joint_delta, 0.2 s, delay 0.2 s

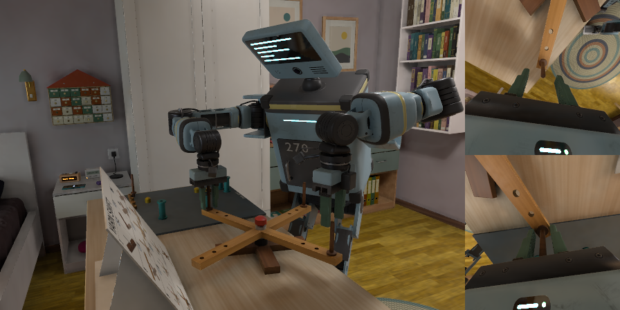R joints 114 39 -95 102 -91 86 3, 501 -188 84, -1 -2 -100, 86 -51 1, 30. L joints 134 34 -116 78 -70 80 -62, 589 241 160, 0 -1 -100, -98 19 0, 52. Torso joints 429. Base. Camera 1341 469 482, -81 -54 -22, -55 84 -3

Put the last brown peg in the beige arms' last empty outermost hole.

R539504510506536528500500 L532499486552514492613500 T499 B500500500
